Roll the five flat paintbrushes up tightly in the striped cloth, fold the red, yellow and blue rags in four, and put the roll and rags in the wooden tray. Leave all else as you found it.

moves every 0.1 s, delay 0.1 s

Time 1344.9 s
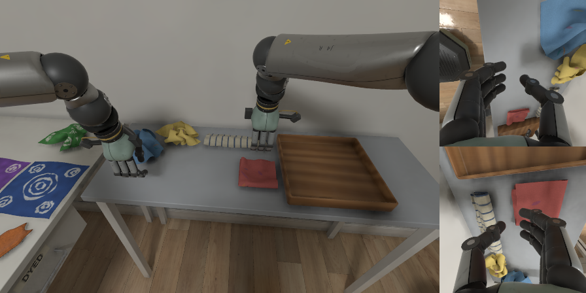C541 R533611386501598517492517402024t500478645i523519646m500520647r477520647e571522310 L443611360510596525505474596024t500522645i523480647m500480646r477480647e384525292

R501497494501500500500 L507498508t500506500i500494500m500494500r500494500
R502496491502500500500 L513498517499500501500
R503495488503500500500 L518498525499500502500r500496500
R504494485503500500500 L523497532499500502500
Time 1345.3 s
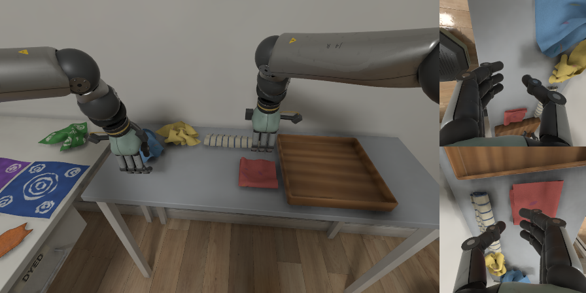C541 R534610384502598519492519402024t500478645i523519646m500520647r477520647e574521309 L447611365510597524505475597033t500526645i523475647m500475646r477475647e388524296

R503492483504500500500 L526496536499500502500
R503492481504500500500 L527496538499500502500e547495529
R503492482504499500500 L526496538499500502500
R503492482503499500500 L525497538499500502500
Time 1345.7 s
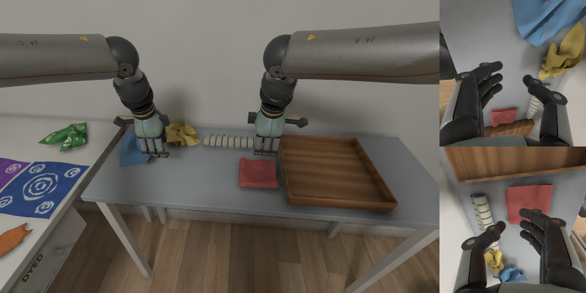C541 R535607377502597525492525404024t500478645i523519646m500520647r477520647e582517305 L457610381507597522506478597035t500527645i523474647m500474646r477474647e404522308

R503492482503500500500 L525500537499500502500
R502492482504500500500 L525504538500500502500
R502493482504500499500 L525506538500500503500
R503493484503500499500 L521506534
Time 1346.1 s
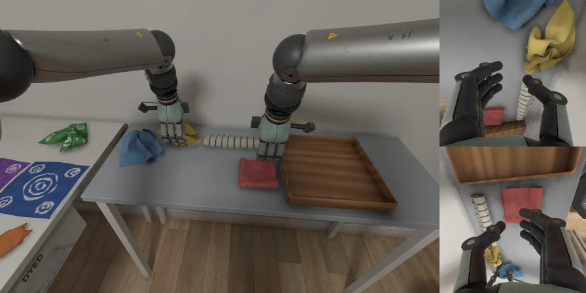C541 R536604370502595531493531405024t500478645i523519646m500520647r477520647e589514301 L468612398504598519506481598035t500527645i523474647m500474646r477474647e427524318

R502494486502500500500 L518506528501500502500
R501495490502500500500 L512504520
R500497493 L509501512e535522503
L503499505
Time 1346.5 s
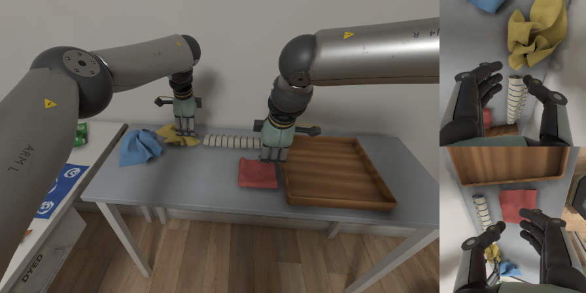C541 R536602365502594534493534406024t500478645i523519646m500520647r477520647e593511298 L474614409502598519507481598035t500528645i523474647m500474646r477474647e450533323

hold
R500499499
R500499499
hold
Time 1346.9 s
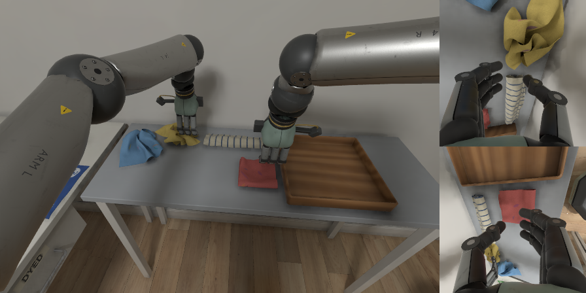C541 R537602365502594534493534406024t500478645i523519646m500520647r477520647e593511298 L475614411502598519507481598035t500528645i523474647m500474646r477474647e454536323

hold
R499499499 L499499497
R499499500 L498499496
hold
hold
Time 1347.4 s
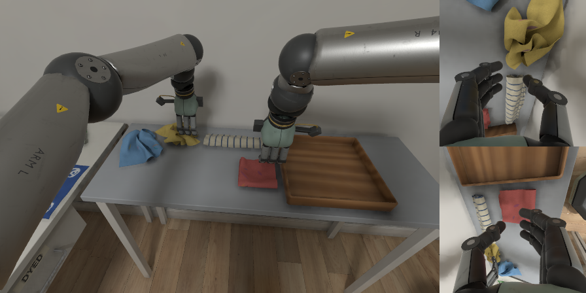C541 R536602365502594534493534406024t500478645i523519646m500520647r477520647e593511298 L475614410502598519507481598035t500528645i523474647m500474646r477474647e453536323

L500500498
hold
L499501498t500496500i500504500m500503500r500504500
L499502498t500498499i500501500m500501500r500501500
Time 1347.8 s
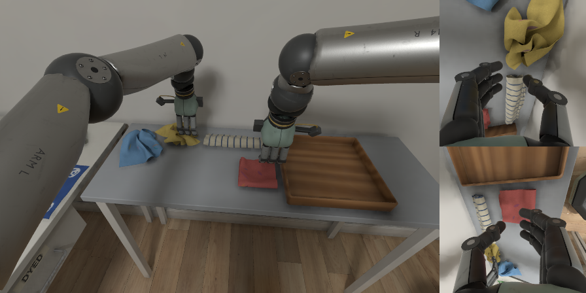C541 R536602365502594534493534406024t500478645i523519646m500520647r477520647e593511298 L475614410502598519507481598035t500527645i523474647m500474646r477474647e453536323

L498506499t500493498i500503499m500502499r500503499
L498511500t500498500i500502500m500502500r500503500
L498515501499501500500t500498500m500501500r500502500
L499518502t500494499i500503500m500503500r500504500
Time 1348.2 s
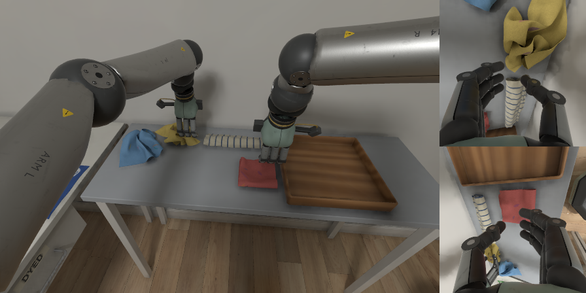C541 R536602365502594534493534406024t500478645i523519646m500520647r477520647e593511298 L474618411502598519507481598028t500523644i523477646m500477646r477478646e454538323

L500520502t500500501i500501500m500501500r500501500
L499520500
L499518499t500503501m500500501r500499500
L499517499
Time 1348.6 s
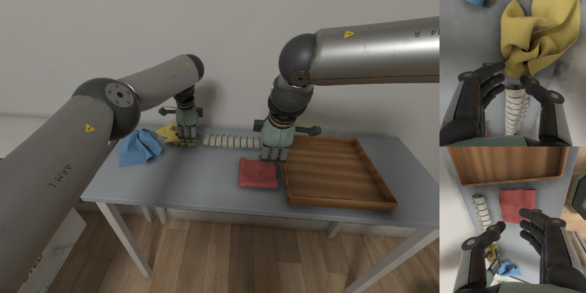C541 R536602365502594534493534406024t500478645i523519646m500520647r477520647e593511298 L474627413502598518508482598026t500522645i523479646m500478646r477479646e457545324

L500513498t500501500
L500509498
L499503498
L499501497
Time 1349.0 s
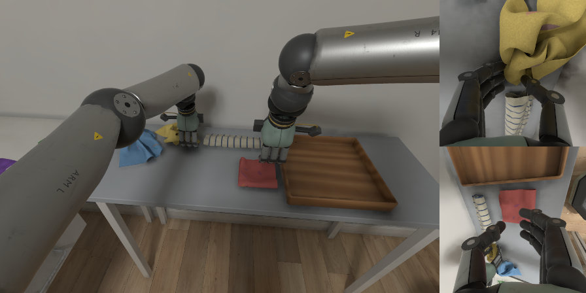C541 R536602365502594534493534406024t500478645i523519646m500520647r477520647e593511298 L474632413502598518508482598027t500523645i523479646m500478647r477479646e459549324

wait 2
Lt500496500i500503500m500504500r500503500
Lt500494500i500505500m500506500r500505500
L499500497m500506500
Lt500494500i500505500m500506500r500505500
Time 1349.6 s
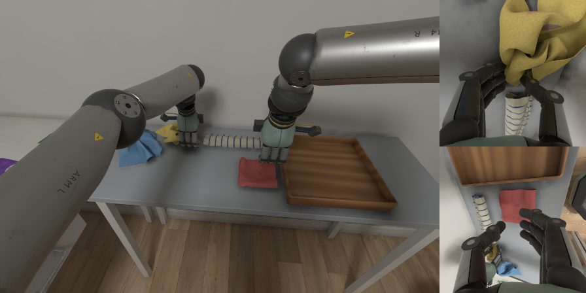C541 R536602365502594534493534406024t500478645i523519646m500520647r477520647e593511298 L474632413502598518508482598022t500521645i523481646m500481647r477481647e459550324

Lt500494500i500505500m500506500r500505500
Lt500494500i500505500m500506500r500505500
Lt500494500i500505500m500506500r500505500
Lt500494500i500505500m500506500r500505500
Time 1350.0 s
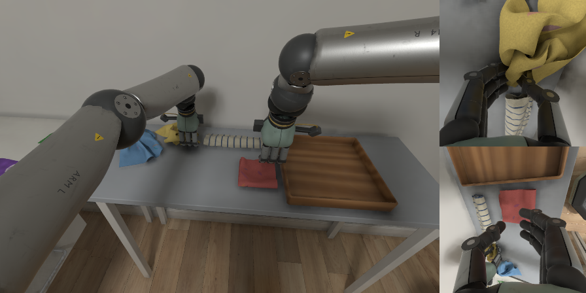C541 R536602365502594534493534406024t500478645i523519646m500520647r477520647e593511298 L474633413502598518508482598008t500514645i523486647m500488647r477487647e459550324

Lt500494500i500505500m500506500r500505500
Lt500494500i500505500m500507499r500505500
Lt500494499i500505500m500508499r500505500
Lt500497499i500505500m500504499r500505500
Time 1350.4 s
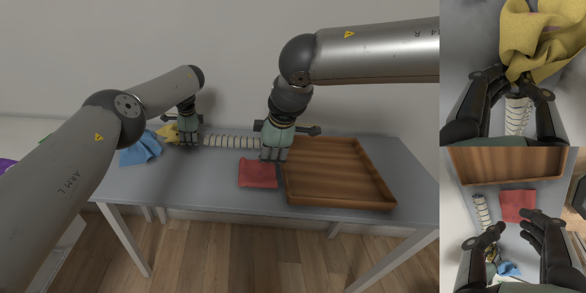C541 R536602365502594534493534406024t500478645i523519646m500520647r477520647e593511298 L474633413502598518508482598000t500510646i523492647m500492648r477492647e459550324

Li500505500m500504498r500505500
Lt500496498i500501499m500506497r500501499
Lt500491496i500502499m500509497r500502499
Lt500486494i500504498m500511496r500503498
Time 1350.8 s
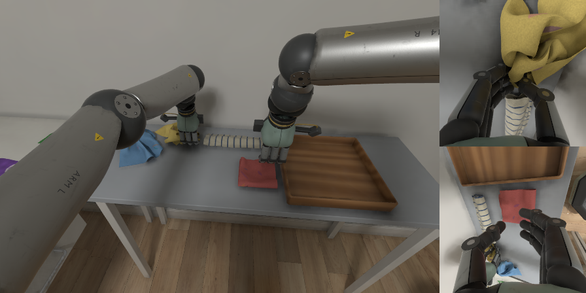C541 R536602365502594534493534406024t500478645i523519646m500520647r477520647e593511298 L474633413502598518508482598000t500510646i523497647m500492648r477497647e459550324

Lt500483492i500505497m500513495r500505497
Lr500504498
hold
hold
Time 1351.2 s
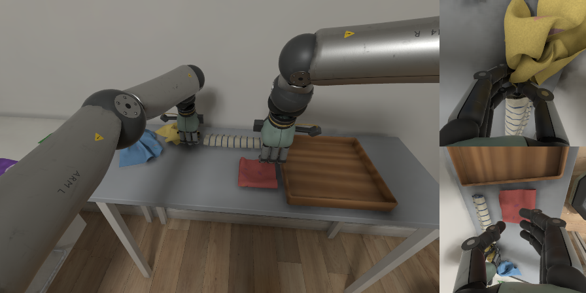C541 R536602365502594534493534406024t500478645i523519646m500520647r477520647e593511298 L474633413502598518508482598000t500507646i523500644m500490649r477501644e459550324

hold
L499500497i500501500
hold
hold
L499500497
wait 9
L499498496
L499495495
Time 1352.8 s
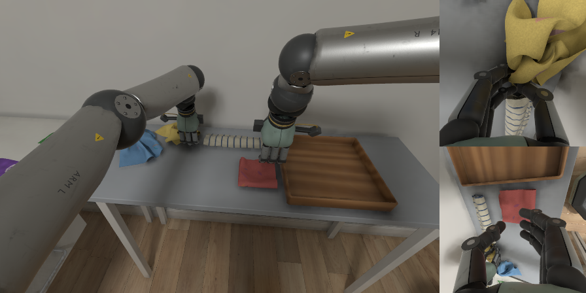C541 R536602365502594534493534406024t500478645i523519646m500520647r477520647e593511298 L474633413502598518508482598000t500507645i523501644m500490649r477502644e459550324

L499489494
L498484493500500501500
L498480490501500501500
L497480487502499500500
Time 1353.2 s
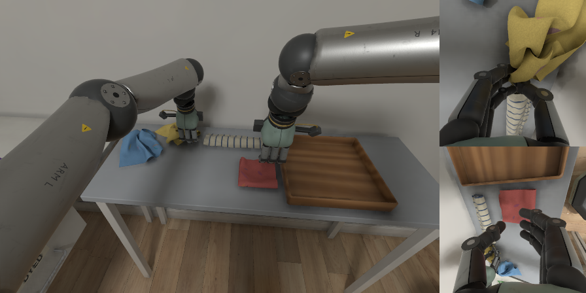C541 R536602365502594534493534406024t500478645i523519646m500520647r477520647e593511298 L474628411501598518508482598000t500507645i523501644m500490649r477502644e456546324

L497479487502500499500
L497479486502500499500
L498480487503500500500
L498484489
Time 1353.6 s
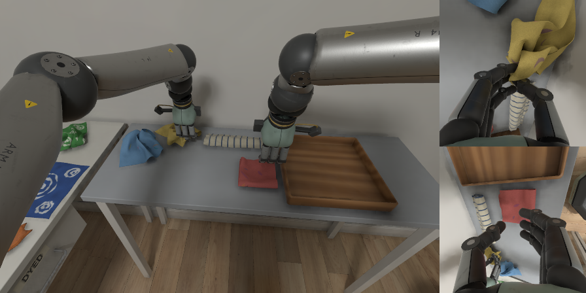C541 R536602365502594534493534406024t500478645i523519646m500520647r477520647e593511298 L473619407501597522507478597000t500507645i523501644m500490649r477502644e443535323

L499489492501500500500
L499493495
L499497497
L500498498
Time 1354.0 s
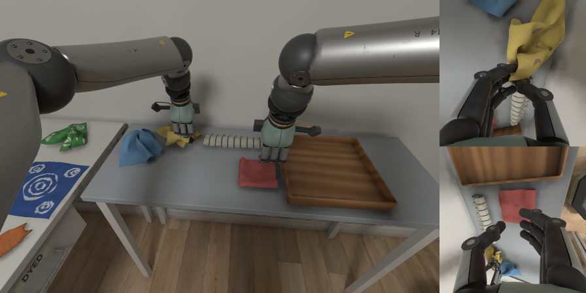C541 R536602365502594534493534406024t500478645i523519646m500520647r477520647e593511298 L473615404501597524508476597000t500507645i523501644m500490649r477502644e437531322

hold
hold
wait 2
L500499499
L500499500
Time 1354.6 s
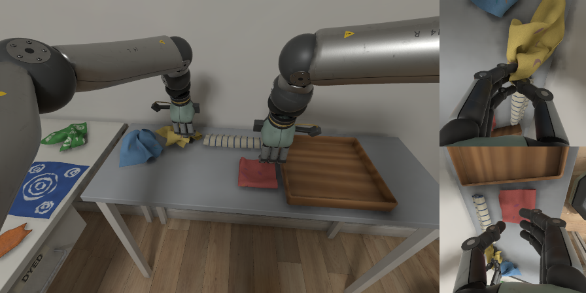C541 R536602365502594534493534406024t500478645i523519646m500520647r477520647e593511298 L473615404501597524507476597000t500507645i523501644m500490649r477502644e437531322

hold
hold
hold
L499495499501500500500
L498490499502500500500
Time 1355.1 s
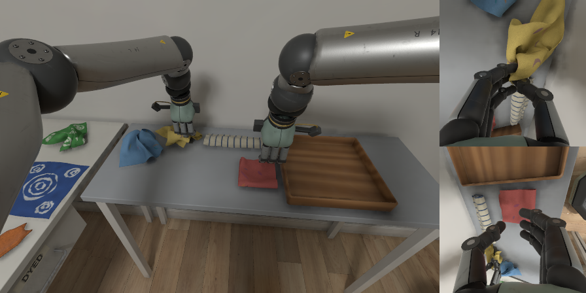C541 R536602365502594534493534406024t500478645i523519646m500520647r477520647e593511298 L473615405501597524508476597000t500507645i523501644m500490649r477502644e438531322

L496481500503500499500
L495474500504500499500
L495468501504500499500
L494464501505500499500
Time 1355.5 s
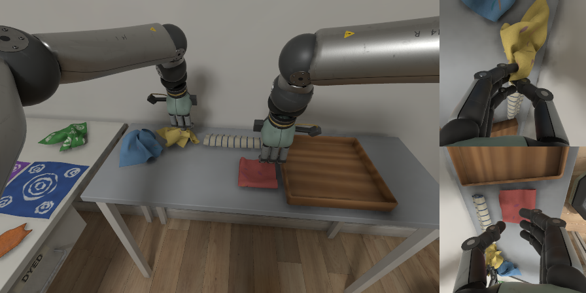C541 R536602365502594534493534406024t500478645i523519646m500520647r477520647e593511298 L471606405502596529507471596000t500506645i523501644m500490649r477502644e434527320

L494462501505499500500
L493461500505499500500
L495462499506500499500
L496462497507500499500
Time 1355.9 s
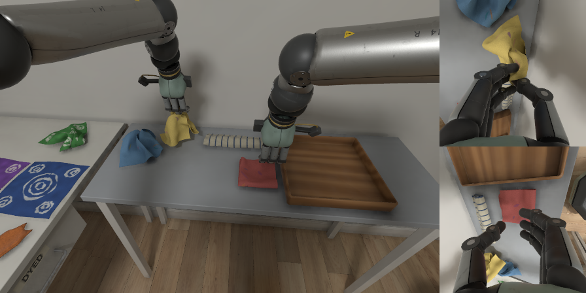C541 R536602365502594534493534406024t500478645i523519646m500520647r477520647e593511298 L469589406503593536506464593000t500506645i523501644m500490649r477502644e430519316

L496462495507500499500
L497462493508500500500
L497462492508500500500
L498462492508500499500
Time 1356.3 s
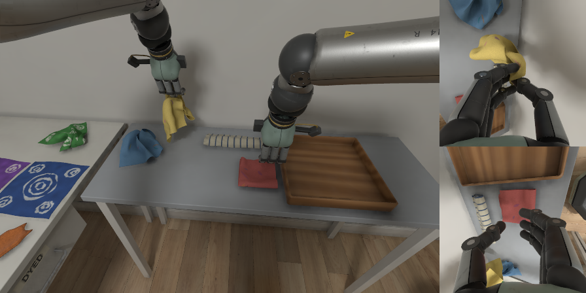C541 R536602365502594534493534406024t500478645i523519646m500520647r477520647e593511298 L467573405503588547506453588000t500506645i523501644m500489649r477502644e424512311

L499463490508500499500
L499465487508500499500
L501469479508500499500
L502475472506500500500e484487482
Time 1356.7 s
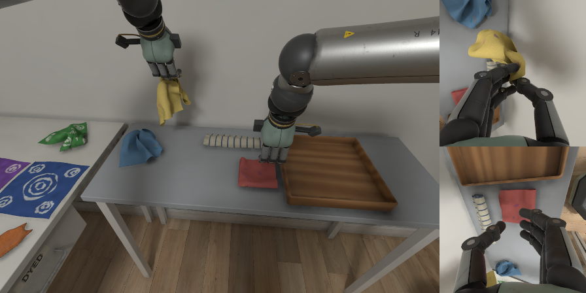C541 R536602365502594534493534406024t500478645i523519646m500520647r477520647e593511298 L467557401504582557505443582000t500506645i523501644m500489649r477502644e417506304

L503482466505500500500e486483479
L504488464503500500500e487485479
L505492466502500500500e489491485
L504494471502500500500e491495489
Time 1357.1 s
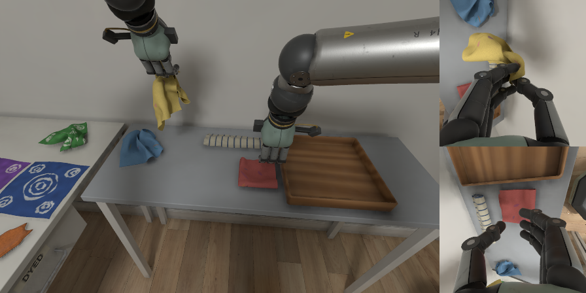C541 R536602365502594534493534406024t500478645i523519646m500520647r477520647e593511299 L468550387505578563505437578000t500506645i523501644m500489650r477502644e410499295

L503496480e495495491
L502497487501500500500e498495493
R500499499 L501498493e500497497
Le501499500
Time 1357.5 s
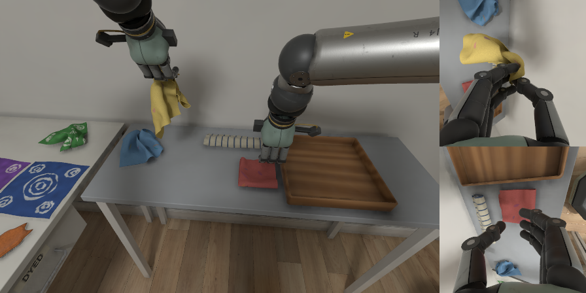C541 R536602365502594534493534406024t500478645i523519646m500520647r477520647e593512299 L469549379505576565505435576000t500506645i523501644m500489650r477502644e407497290

hold
hold
hold
hold
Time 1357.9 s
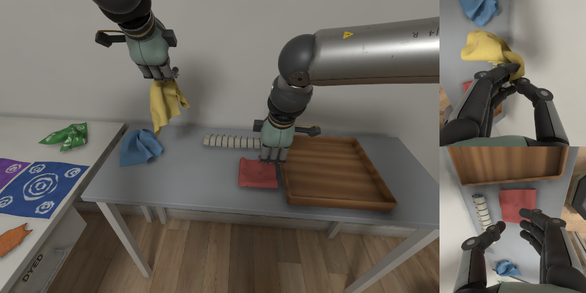C541 R536602365502594534493534406024t500478645i523519646m500520647r477520647e593511299 L469549379505576565505435576000t500506645i523501644m500489650r477502644e406496290

L501499498
L502499498
hold
hold
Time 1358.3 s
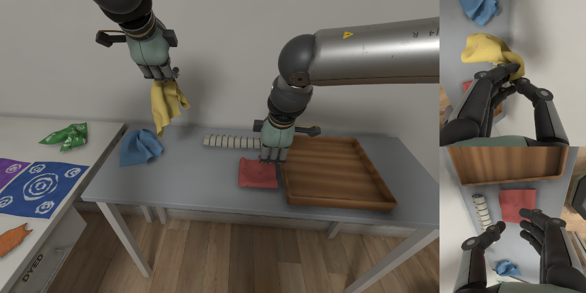C541 R536602365502594534493534406024t500478645i523519646m500520647r477520647e593511299 L470549379505576565505435576000t500506645i523501644m500489650r477502644e407496290

L500499499
hold
hold
hold
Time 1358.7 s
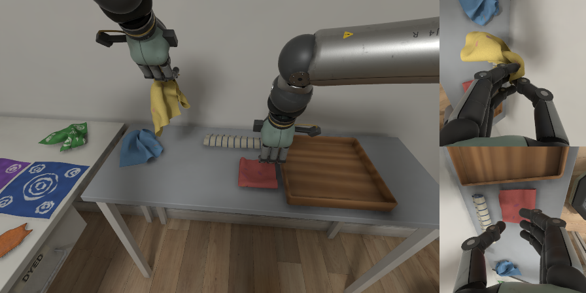C541 R536602365502594534493534406024t500478645i523519646m500520647r477520647e593511299 L470549379505576565505435576000t500506645i523501644m500489650r477502644e407496290

hold
hold
hold
hold
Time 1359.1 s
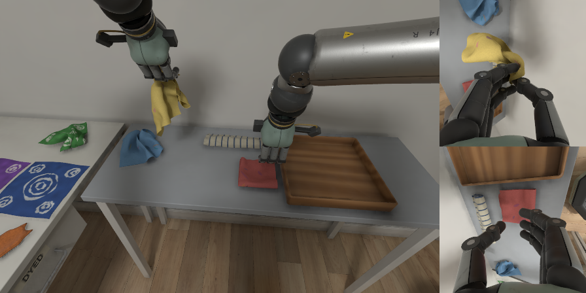C541 R536602365502594534493534406024t500478645i523519646m500520647r477520647e593511299 L470549379505576565505435576000t500506645i523501644m500489650r477502644e407496290

hold
hold
hold
hold
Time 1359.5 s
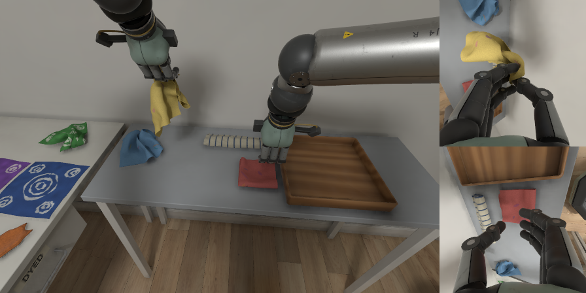C541 R536602365502594534493534406024t500478645i523519646m500520647r477520647e593511299 L470549379505576565505435576000t500506645i523501644m500489650r477502644e407496290

hold
hold
hold
hold
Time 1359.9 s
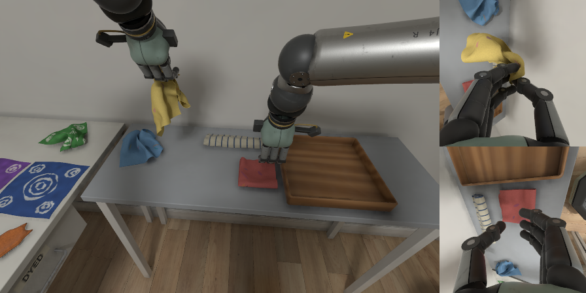C541 R536602365502594534493534406024t500478645i523519646m500520647r477520647e593511299 L470549379505576565505435576000t500506645i523501644m500489650r477502644e407496290

hold
hold
hold
hold
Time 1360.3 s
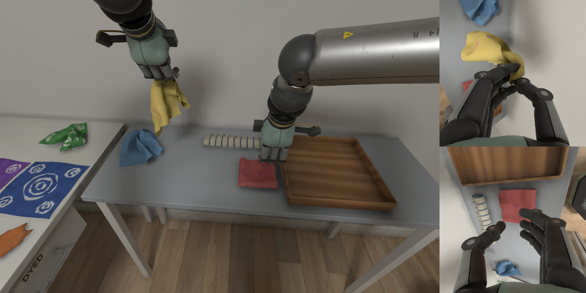C541 R536602365502594534493534406024t500478645i523519646m500520647r477520647e593511299 L470549379505576565505435576000t500506645i523501644m500489650r477502644e407496290

hold
hold
hold
Ri500501500
R498497499500500502500t500497500i500504500m500504500r500504500
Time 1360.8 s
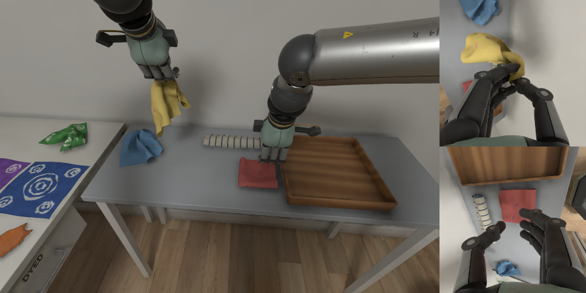C541 R536602365502594534493534406024t500478645i523519646m500520647r477520647e593511299 L470549379505576565505435576000t500506645i523501644m500489650r477502644e407496290

R495495500500500504500t500493500i500508500m500507500r500507500
R491492502500499507500t500493500m500507500r500507500
R486489503500499511500r500505500
R483486504500499514500
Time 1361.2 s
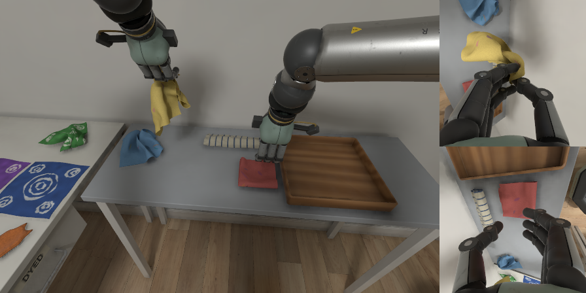C541 R533600366494594534491533406036t500473645i523526646m500526647r477526647e595512298 L470549379505576565505435576000t500506645i523501644m500489650r477502644e407496290

R481485505499499515500e512507498
R480485506499498516500e511507498
R479484506499498516500t500499500e513511499
R479483506499498517500e513514501
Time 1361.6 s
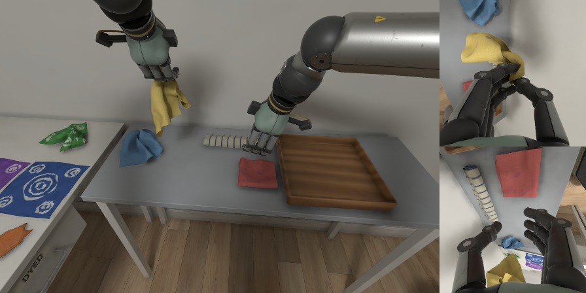C541 R524593369473591532486529405039t500471645i523527646m500528647r477528647e600514297 L470549379505576565505435576000t500506645i523501644m500489650r477502644e407496290

R479484505500499517500
R479485505500499516500
R479484505499498516500
R479484506499498516500
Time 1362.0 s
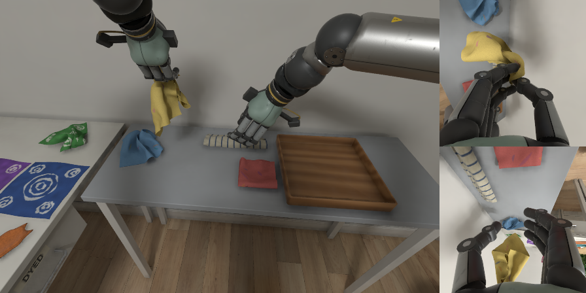C541 R514587371451582530481523405040t500470645i523528646m500528647r477528647e605521297 L470549379505576565505435576000t500506645i523501644m500489650r477502644e407497290

R479485506500499516500
R479485505500499517500
R480485505499498516500
R479485506499498517500
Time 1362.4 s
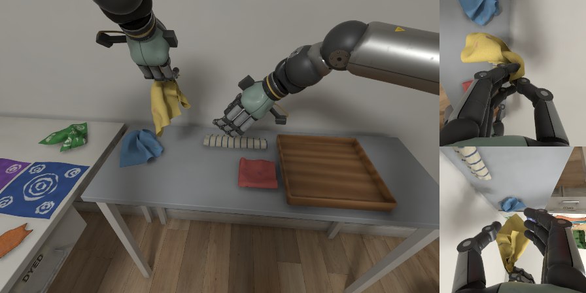C541 R505580374432568527478517404040t500470645i523528646m500528647r477528647e608528299 L470549379505576565505435576000t500506645i523501644m500489650r477502644e407496290

R478485506500499516500
R482486505500499514500
R484487503500499513500
R488491502500499510500
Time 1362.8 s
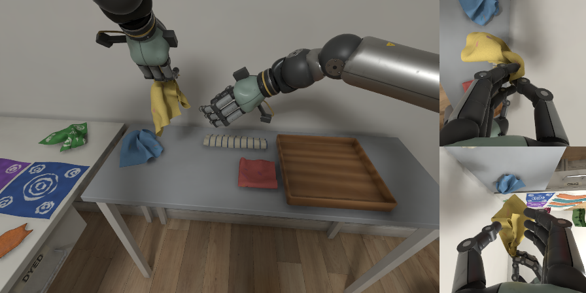C541 R496574377419552525477511403040t500470645i523528646m500528647r477528647e609536301 L470549379505576564505435576000t500506645i523501644m500489650r477502644e407496290

R493495501500499506500
R497497500
R499499499500500501500
hold
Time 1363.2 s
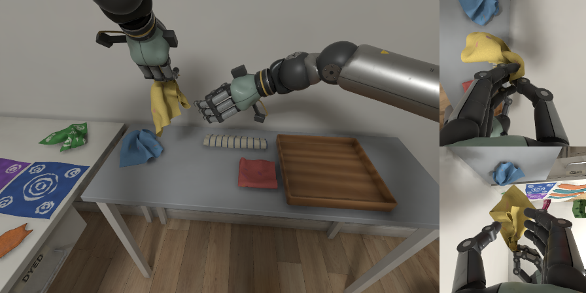C541 R493572377415546524478509403040t500470645i523528646m500528647r477528647e608540302 L470549379505576565505435576000t500506645i523501644m500489650r477502644e407496290

hold
hold
R504500497500500499500 L502500497499501500500
R510500495500500498500 L505501494498502500500
R519500493500500497500e509492492 L511504491496504501500
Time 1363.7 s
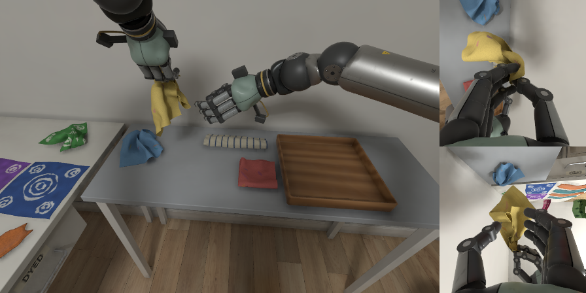C541 R494572377415547524477508403040t500470645i523528646m500528647r477528647e609540302 L470550378505577564506436577000t500506645i523501644m500489650r477502644e407496290

R527502492500500495500 L516506487494506501500
R534503490499500494500 L520507484493507502500
R539503488499500493500 L522509483492508502500
R540503487499500492500 L523509482492508502500
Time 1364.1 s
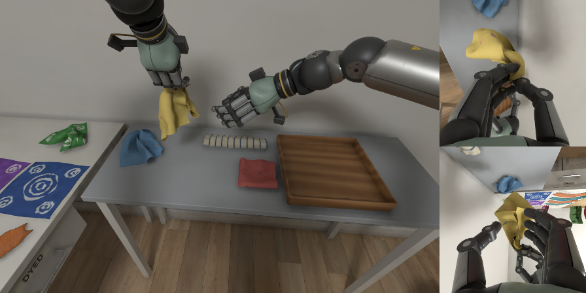C541 R507574374419553524478510403040t500470645i523528646m500528647r477528647e615537297 L478553373509583556515444581000t500506645i523501644m500489650r477502644e409496292

R540504488499500492500 L522509482492508501500
R538504488499500492500 L522510482492508501500
R539503488499500492500 L522510482492508502500
R539504487499499492500e512490482 L521510481493508502500
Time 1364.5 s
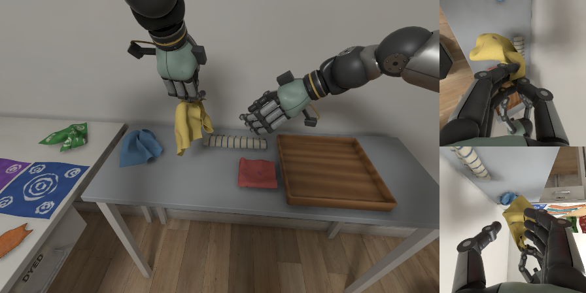C541 R524576369425562524479511403040t500470645i523528646m500528647r477528647e623533289 L488557365513589544526454585000t500506645i523501644m500489650r477502644e414496295

R540505487499500492500e511490482 L521511480494507502500e515499505
R537508487499500490500 L521512479495506502500e515498505
R536511487499500488500 L521511479496506502500e515499506
R534515487498500487500 L520512480496506502500e515501506
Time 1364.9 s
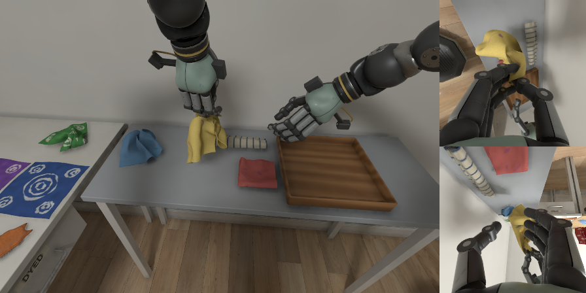C541 R542579364435572523481513403040t500470645i523528646m500528647r477528647e628530281 L498562357514593535536462585000t500506645i523501644m500489650r477502644e421495297

R532517487498500485500 L520512481496506502500
R532518486499500485500 L520512480496506501500
R532517486499500485500 L520511480496506501500
R533517486498500485500 L520512480496506502500
